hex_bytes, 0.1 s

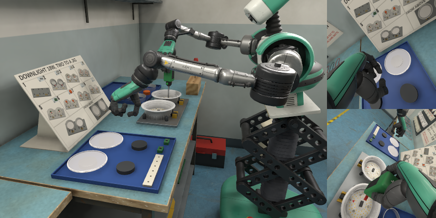R 30 251 1184, 1 100 0, -33 0 -95, 35, tips 20 22 124, 20 73 125, 3 71 125, -13 66 122, -28 68 109. L -127 324 755, 0 100 0, 100 0 -5, 5, tips 17 -33 106, 18 -61 108, 7 -44 74, -10 -40 66, -21 -39 60. Base. Camera 1229, 0 36 93, 100 0 0

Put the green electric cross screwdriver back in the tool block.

7FD8017F2801801814CAC800800800800800800800800800800800800800800800800800800800800800F19800800800800800800800800800800800800800800800800800800
